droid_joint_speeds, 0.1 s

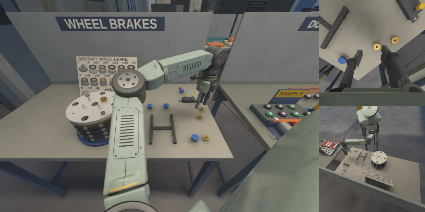R joints 20 111 88 79 70 96 -111, 500 -503 121, 1 0 -100, 18 -98 0, 50. Torso joints 619. Base. Head -34 40. Camera 226 -48 508, 63 -43 -64, -56 -83 0

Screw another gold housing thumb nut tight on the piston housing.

[0.11, -0.22, 0.23, 0.05, 0.16, -0.29, -0.32, 0.58, 0.000, 0.000, 0.000, 0.00, 0.00, 0.00]
